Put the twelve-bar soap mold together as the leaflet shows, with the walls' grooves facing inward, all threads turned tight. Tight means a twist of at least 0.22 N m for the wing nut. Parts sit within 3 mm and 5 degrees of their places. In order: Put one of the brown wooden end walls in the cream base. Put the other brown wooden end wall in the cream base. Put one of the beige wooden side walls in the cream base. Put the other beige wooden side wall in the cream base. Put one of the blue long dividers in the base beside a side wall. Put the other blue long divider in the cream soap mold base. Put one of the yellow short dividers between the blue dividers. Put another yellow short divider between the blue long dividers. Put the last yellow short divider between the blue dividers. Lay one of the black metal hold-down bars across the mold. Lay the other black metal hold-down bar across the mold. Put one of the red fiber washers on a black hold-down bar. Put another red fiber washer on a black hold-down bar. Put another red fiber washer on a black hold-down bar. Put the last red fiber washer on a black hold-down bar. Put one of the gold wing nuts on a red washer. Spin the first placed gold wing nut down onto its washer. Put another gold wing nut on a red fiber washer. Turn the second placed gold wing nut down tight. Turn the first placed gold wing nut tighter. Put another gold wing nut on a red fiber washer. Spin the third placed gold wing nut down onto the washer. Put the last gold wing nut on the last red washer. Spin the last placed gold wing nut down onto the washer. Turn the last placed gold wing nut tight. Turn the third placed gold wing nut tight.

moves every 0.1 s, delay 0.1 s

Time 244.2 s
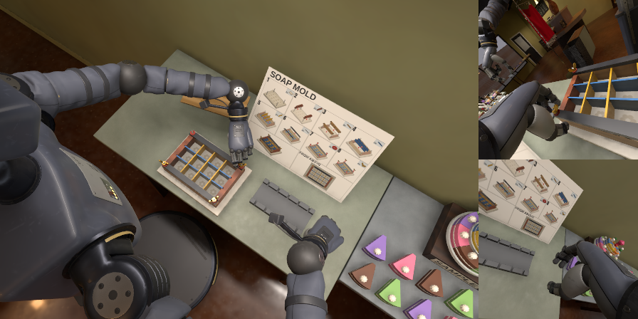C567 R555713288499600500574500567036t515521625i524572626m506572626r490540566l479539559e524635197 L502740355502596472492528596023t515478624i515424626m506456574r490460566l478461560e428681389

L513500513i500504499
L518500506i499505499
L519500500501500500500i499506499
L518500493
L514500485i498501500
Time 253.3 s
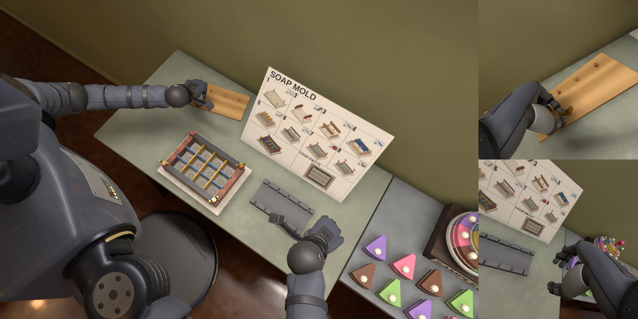C567 R555713288499600500574500567036t515521625i524572626m506572626r490540566l479539559e524635197 L469756418502600506466507406000t515465624i516446626m506456574r490460566l478461560e379700384

Lt500499500i500501500
Lt501496498i501505498
Lt501492497i501509497m500500497r500500497l501499498
Lt502489496i502512495
Lm500500497l501499497
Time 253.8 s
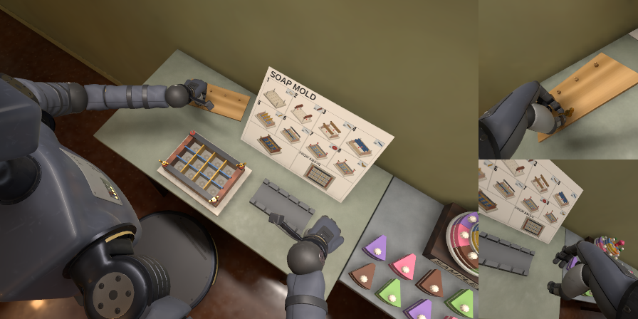C567 R555713288499600500574500567036t515521625i524572626m506572626r490540566l479539559e524635197 L469756418502600506466507406000t515463624i517448625m506456573r490460565l479461559e379700384

Li502510496m500500497r500500497l501500497
Lm500500497
Lm500500497r500500497l500500498
L500499500m500500497r500500497l500500498
L500494500
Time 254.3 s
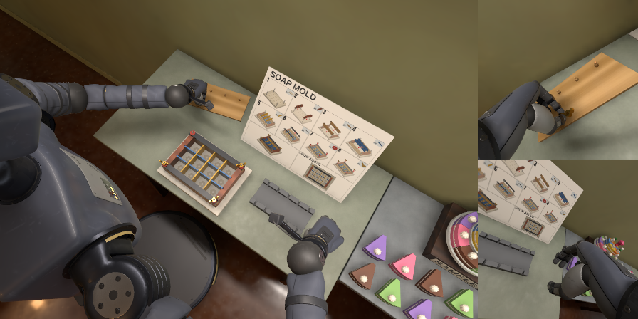C567 R555713288499600500574500567036t515521625i524572626m506572626r490540566l479539559e524635197 L469756418502600506466507406000t515463624i517449625m506456568r490460561l479460555e379700384

L499487498m500500497r500499497l500499498
L498477492500501500500
L497470484m500500497l500499498e494495506
L494465472500502500500
L492465461500503500500m500499498r500499499l500499499
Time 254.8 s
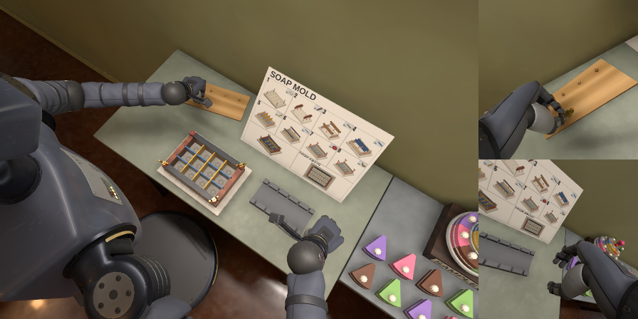C567 R555713288499600500574500567036t515521625i524572626m506572626r490540566l479539559e524635197 L468747415502600507465507407000t515463624i517449625m506456565r490459558l478459552e377699385

L490469452500504501500
L489473449500503501500
L490480451500503500500r500499499e499506491
L491488456499503500500
L493498465499503501500
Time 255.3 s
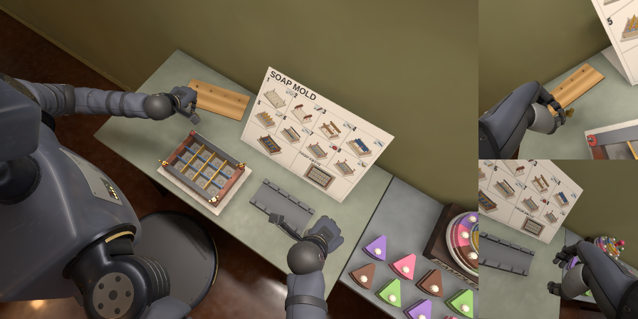C567 R555713288499600500574500567036t515521625i524572626m506572626r490540566l479539559e524635197 L464732391503600507460508409000t515463624i517449625m506455563r490458557l478458551e374701382

L495506475
L497509487500501500500
L499510495
L500507499
hold
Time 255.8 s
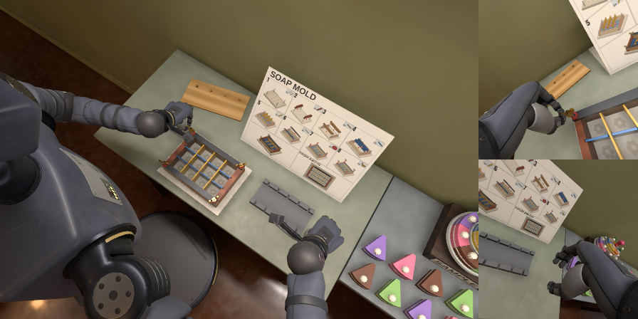C567 R555713288499600500574500567036t515521625i524572626m506572626r490540566l479539559e524635197 L461734379503600506457507410000t515463624i517449625m506455563r490458556l478458551e373703378

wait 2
L500500501
L500501502
L501502504
L501503504
L501503502
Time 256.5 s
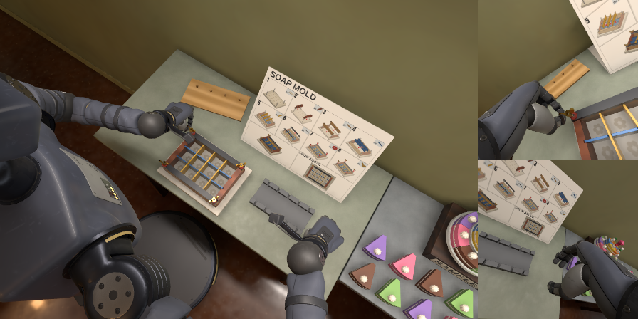C567 R555713288499600500574500567036t515521625i524572626m506572626r490540566l479539559e524635197 L462735380503600506457507410000t515463624i517449625m506455563r490458556l478458551e373703378

L500503500
L500503500
L499503500
L499502500
L500501500
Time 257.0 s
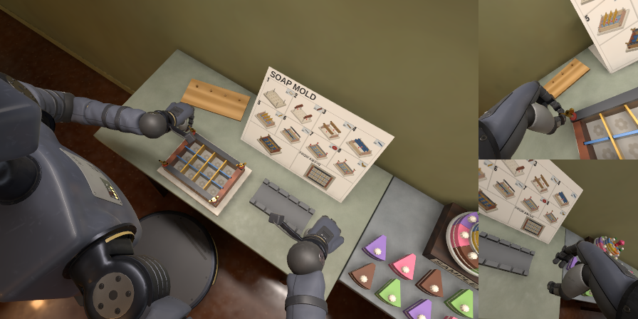C567 R555713288499600500574500567036t515521625i524572626m506572626r490540566l479539559e524635197 L462737381503600506457507410000t515463624i517449625m506455563r490458556l478458551e372703377

hold
hold
L500501500
L500502500
L500504500t503489497r499499500
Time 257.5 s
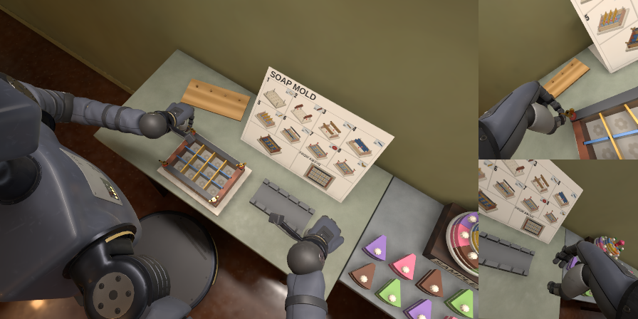C567 R555713288499600500574500567036t515521625i524572626m506572626r490540566l479539559e524635197 L462737381503600506457507410000t515463624i517449625m506455563r490458556l478458551e372703377

L500505500
L500504500
L500502500
hold
hold
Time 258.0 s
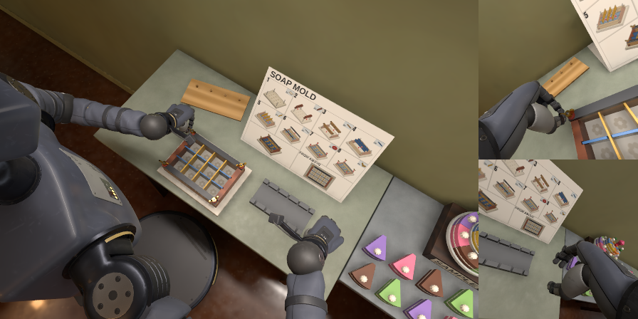C567 R555713288499600500574500567036t515521625i524572626m506572626r490540566l479539559e524635197 L462739381503600506457507410000t515463624i517449625m506455563r489457556l478458551e372703377

Lt501494498i500505498
L500500500t500499500i500499500
L500501498503500499500t500502500i500498500
L499502496505500498500t500503500i500497500
L499503494507500496500t501504500i500497500
L499503493508500495500t500508500i499490500m500500502r500501502l500501501
L498504493508500496500t500515500i498480499m500503504r500502504l500500503e497502496
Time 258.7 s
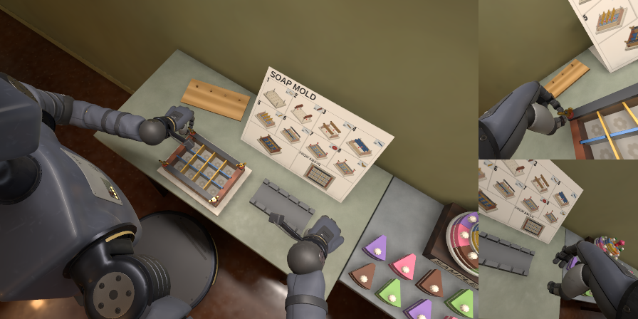C567 R555713288499600500574501567036t515521625i524572626m506572626r490540566l479539559e524635197 L462739380506599513457514411001t515466624i517445625m506455563r489457556l478458551e371704375

L499503493508500497500t500511500i498479498m500500505r500501503l500501504e499502497
L504502494506500497500i499487499m500502505r500501506
L509501494503500498500i500498500m500500506l501502504
L510501493i500503501m500500506r500501505
L508500492i500504501l501501503
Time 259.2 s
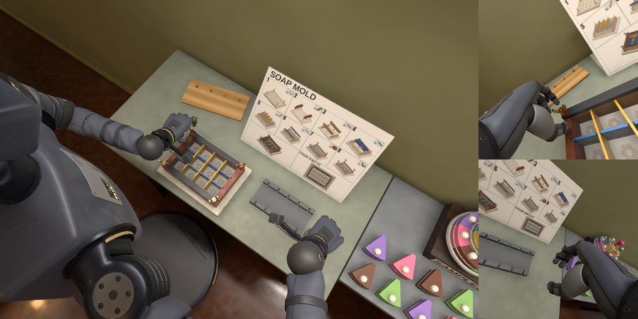C567 R555713288499600500574500567036t515521625i524572626m506572626r490540566l479539559e524635197 L463741376511596524458527413023t515478624i515424624m506457569r490459563l478460556e372706372

L504500495
Lm500500501r500500501l501500502
Lm500500501
hold
L500500499
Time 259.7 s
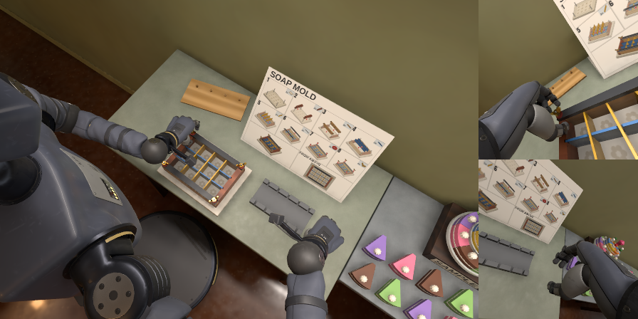C567 R555713288499600500574500567036t515521625i524572626m506572626r490540566l479539559e524635197 L466741374511596524458527413022t515479624i515428625m506457574r490460566l479461559e374707371

L501500495
L502500490
L498500487
L492500486
L485500490
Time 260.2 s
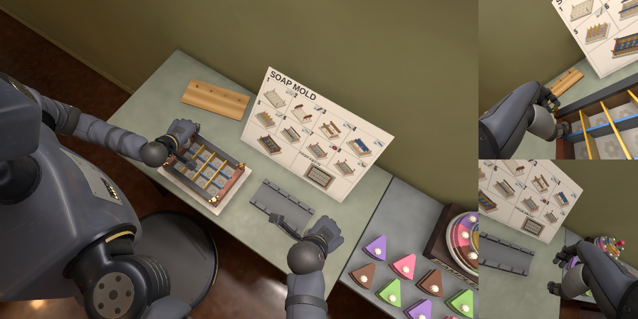C567 R555713288499600500574500567036t515521625i524572626m506572626r490540566l479539559e524635197 L465741370511596524458527413023t515479624i515425626m506456574r490460566l479461560e374708368

L481500495
L482500503i500504499e484493507
L484501510i500505499e485491511
L489501517i499503500
L496500520
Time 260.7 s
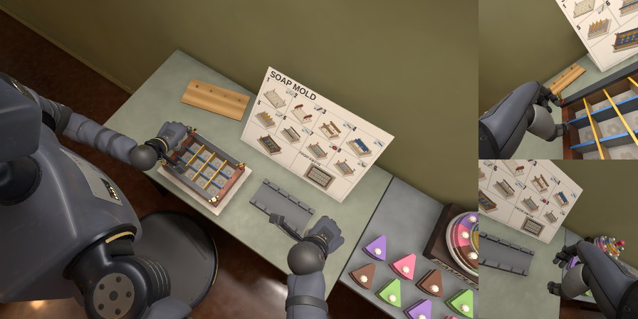C567 R555713287499600500574500567036t515521625i524572626m506572626r490540566l479539559e524635197 L458741369512596524458527413021t515479624i516430625m506456574r490460566l479461560e368706370

L506500519i498498501
L513500515i498496500
L517501507i498494500
L519500500i499494500
L517500493i499494501
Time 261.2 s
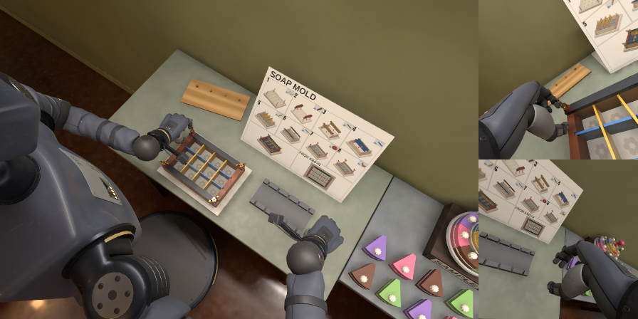C567 R555713288499600500574500567036t515521625i524572626m506572626r490540566l479539559e524635197 L461741376511596524458527413020t515479624i515432625m506456574r490460566l479461560e369705372

L513499486i500496501
L505499482e508505493
L497500482e501503495
L489500486i501504500
L484500492i501506499
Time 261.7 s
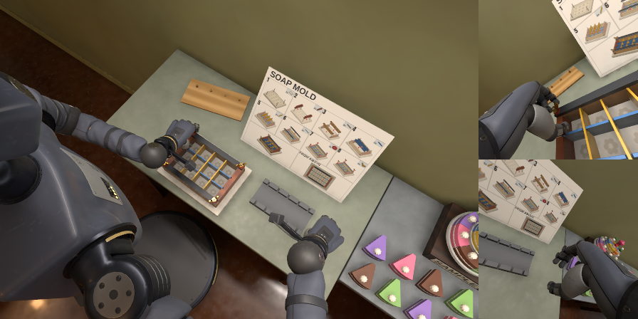C567 R555713288499600500574501567036t515521625i524572626m506572626r490540566l479539559e524635197 L465741370511596524459527413025t515479624i514421626m506456574r490460566l479461560e375708369

L482500500i501508499
L482500507501500500500i500509499
L485500514i499508499
L491501519
L501501520
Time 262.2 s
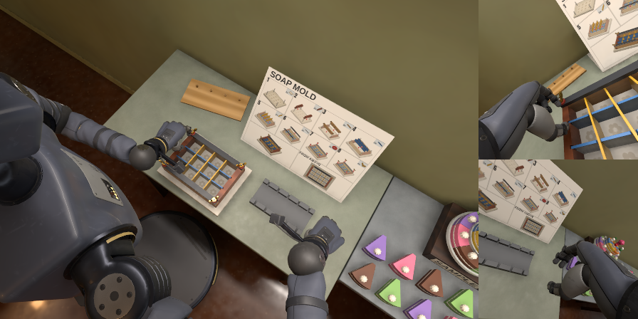C567 R556713287499600500574500567036t515521625i524572626m506572626r490540566l479539559e524635197 L458741370512596525458528414020t515479624i516431625m506456574r490460566l479461560e367706370

L510501518i499497500
L516500511i499495500e514501505
L519500503i499493501
L518500495i499493501
L515500488i500494501
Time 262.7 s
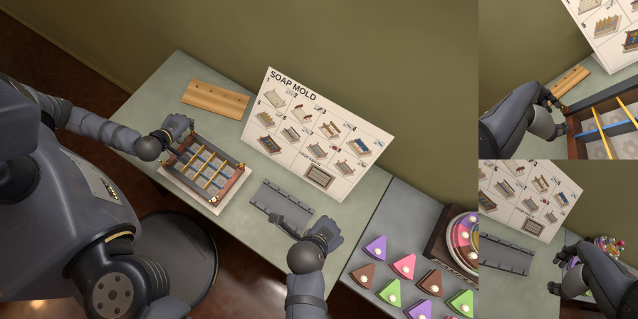C567 R555713288499600500574500567036t515521625i524572626m506572626r490540566l479539559e524635197 L462741376512596525458528413020t515479624i515432624m506456574r490460566l479461560e371705373

L508500484i500497501
L500499482
L491500484i501502500
L485500489i501505499
L482500497i501507499e486495504
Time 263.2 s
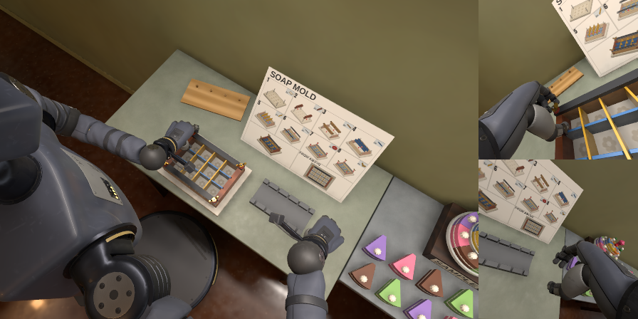C567 R556713288499600500574501567036t515521625i524572626m506572626r490540566l479539559e524635197 L464741369512596525458528413025t515479624i514421626m506456574r490460566l479461560e374708368

L482500504i500508499
L484501512i500508499
L488501518
L498500520i499501500
L507500519
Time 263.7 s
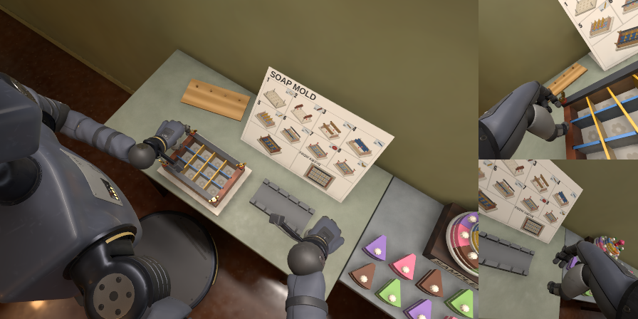C567 R555713287499600500574500567036t515521625i524572626m506572626r490540566l479539559e524635197 L457741371512596525458528414020t515479624i516432625m506456574r490460566l479461560e367705371

L514501513i498496501
L518501506i498493501
L519500498i499492501
L516500492i499493501e518506496
L509500486
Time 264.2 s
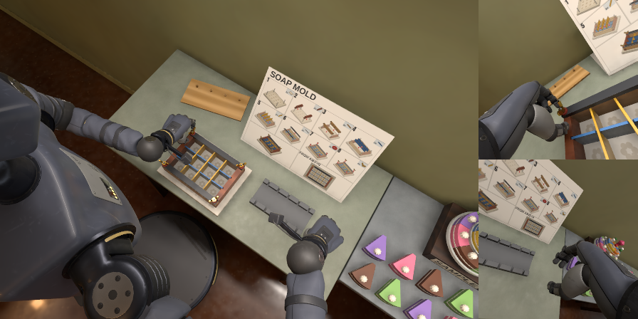C567 R555713288499600500574500567036t515521625i524572626m506572626r490540566l479539559e524635197 L463741376512596525458527413021t515479624i514429625m506456574r490460566l479461560e371706372

L503499484i500499500
L501498493i501502500
L502498504
Li502505499
L500500503
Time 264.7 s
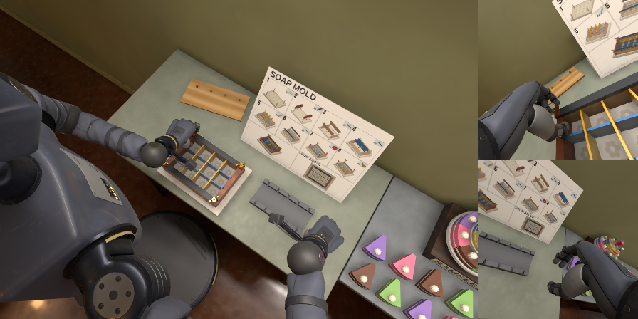C567 R555713288499600500574500567036t515521625i524572626m506572626r490540566l479539559e524635197 L466741373512596525458528413023t515479624i514425626m506456574r490460566l479461560e375707371

Li500502500
hold
L500499500t500497500i500503500
Lt500496500i500506500
L500497500t500496500i500506500
L500492500t500496500i499500500
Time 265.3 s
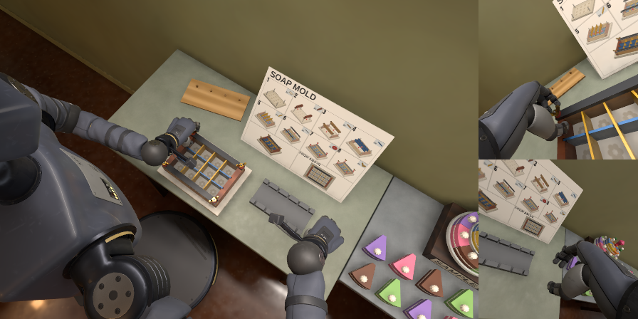C567 R555713288499600500574500567036t515521625i524572626m506572626r490540566l479539559e524635197 L466741373512596525458528413020t515477624i515429626m506456574r490460566l479461560e375707371

L499487500500501500500t500496500i500499499
L499486501498505501500t500496500
L499487504495510503500t500499500i501504500
L498491509491518506500t500497499i501509499m500500498r500500499l500500499
L497495513489524509500t500499500i500504500m499500500r501500500l500500499e484471539
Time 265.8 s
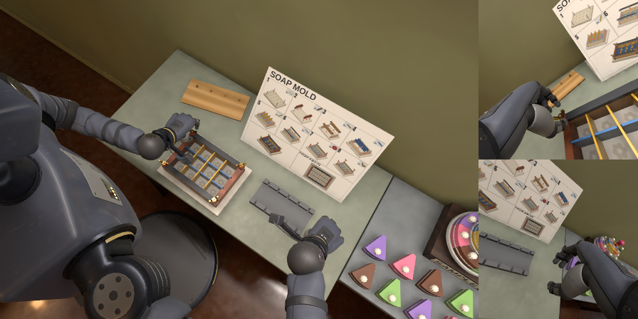C567 R555713287499600500574500567036t515521625i524572626m506572626r490540566l479539559e524635197 L466735374511598519448522417013t515472624i515431625m506456574r490460566l479461560e372703377

L497499513489525509500t500501500m500500501l501500500
L498502510491522508500t500497500i500501500m500500501l501500500
L499507506494515506500t500499500i500502500l500500501
L500510503496508504500t500498500r499500500
L500512501498504502500t500494499i500506499m500500498r499500498l500500499
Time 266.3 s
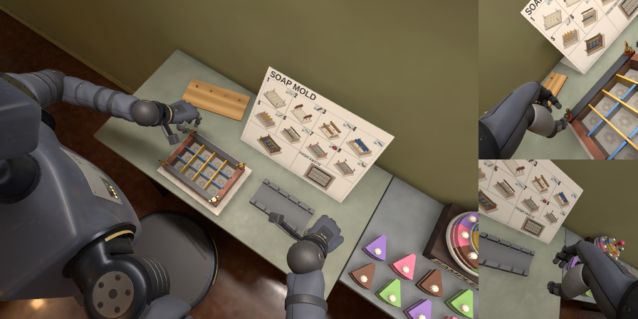C567 R555713288499600500574500567036t515521625i524572626m506572626r490540566l479539559e524635197 L464736378501600501420501440009t515469624i516436625m506457574r491460566l479461559e367692390

L499512500t499500500i499500500m500500501r499500500l501500500
L499508500t500496499i500504499m500500499r500500499l500500499
L500503500t500504501i500498501m500500501r500500501l500500501
hold
hold
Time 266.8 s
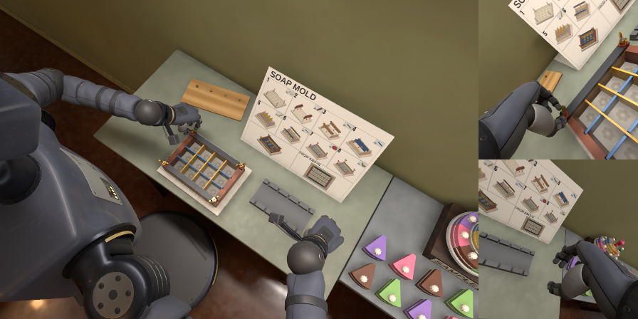C567 R555713288499600500574500567036t515521625i524572626m506572626r490540566l479539559e524635197 L464740378500600500419500442005t515467624i516439625m506457573r490460565l479461559e367692390

L500500499500512500500t500498500i500502500
L500500499501526500500t500495499i500504499l500500499
L500500500501538500500t500497500i500503500l501500500
L500500500500546500500t500497499i500503499l500500499
L499500500499547500500t500493498i501507498m500500498r500500498l500500498
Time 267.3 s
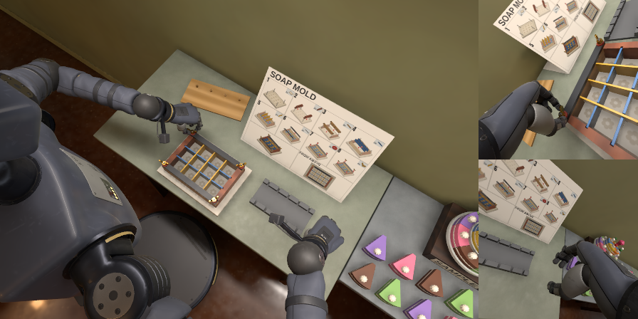C567 R555713288499600500574500567036t515521625i524572626m506572626r490540566l479539559e524635197 L464740378499600501404500471005t515467624i515439625m506457574r490460566l479461559e364685396

L500500500499544500500t500490497i502511496m500500497r500500497l501500497e511465527
L500499500499541500500
L500499500499540500500t499493498i501508498m500500497r500500497l501499497
L500499499499540500500t499495499i501504499m500500497r500500497
L499499499500543500500t498497499i500503499m500500497l500500498
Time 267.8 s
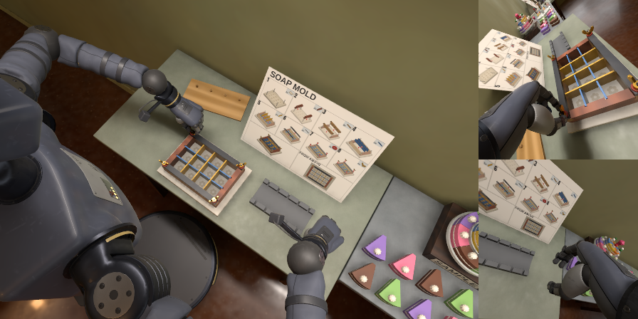C567 R555713288499600500574500567036t515521625i524572626m506572626r490540566l479539559e524635197 L464740378500600501412499548002t517466624i516441625m506456571r490460563l479461556e370670408

L499500499500547500500t498495499i501505499m500500497r500499497l500500498
L500500499499550501500t498498499i501504499m500500497l500499498
L500500499499551501500l500499499
L499500499500551500500t499496499i501505499m500500499r500499500
L499500499500551500500t498495499i501506499e545498496
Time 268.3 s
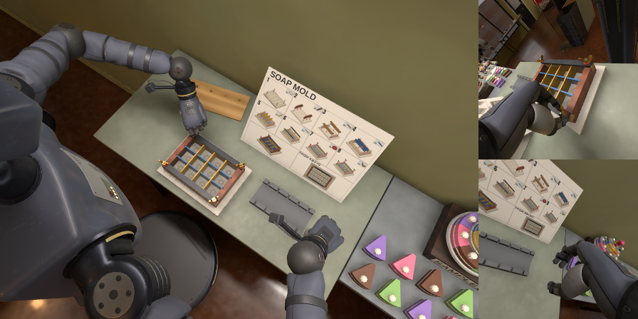C567 R555713288499600500574500567036t515521625i524572626m506572626r490540566l479539559e524635197 L464740378500600500479500598004t518466624i515439625m507456567r490459559l479459553e388671409

L498500499500551501500t497493498i501508498r500499500
L498500500500551501500t496492498m500499498r500499498l500500499e544492494
L498500500501551501500t495493498i501507498
L498500501501551500500t495494498i501506498e536491492
L497500501500551500500t494496499i501505499m500500501r500500501l500500501
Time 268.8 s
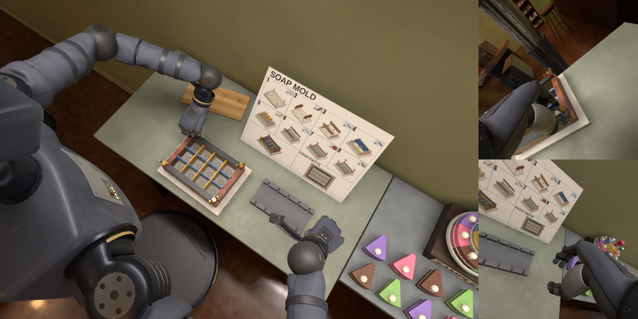C567 R556713287499600500574501567036t515521625i524572626m506572626r490540566l479539559e524635197 L465740377500600500572500569004t522466624i515439626m507455565r490458558l478459552e414668406

L497500502500549501500t492498500i501504499m500501502r500501502
L498500503501536501500m500501503r500501503l501501502
L498500503501520500500i501504499m500501503r500501503l501501502
L499500504501511500500t490499499i501504499m500500503l501501502e506492500
L499500504500509500500i501503499m500500503r500500502l500500502e506490501
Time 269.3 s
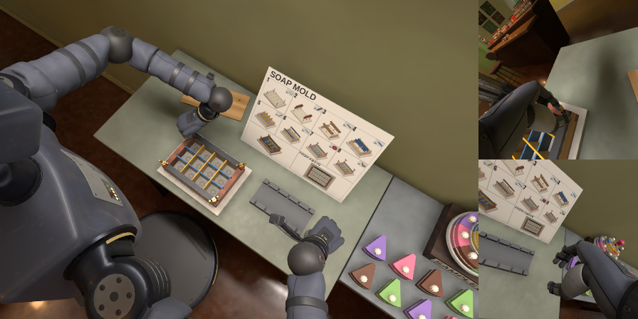C567 R556713287499600500574500567036t515521625i524572626m506572626r490540566l479539559e524635197 L464740377500600500599500515004t526466624i515438626m507456567r490459560l479460554e422666403

L499500504500509500500t489500500m500500503r500500502l500500502e506490501
L499500504501509500500l500500502e505491501
L500500504501506499500t490498499i501507498e503494501
Lt491496499i502510498m500500499r500500499l500500499
Li502510498m500500498r500500498l500499498
